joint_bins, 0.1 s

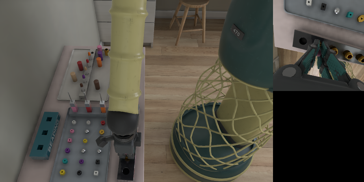R joints 123 -15 31 97 -36 -32 86, 653 163 76, -1 0 -100, -41 -91 0, 7. Torso joints 672. Camera 716 446 796, -20 -57 -79, -94 34 0

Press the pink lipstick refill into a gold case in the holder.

129 128 128 129 128 128 128 0 128
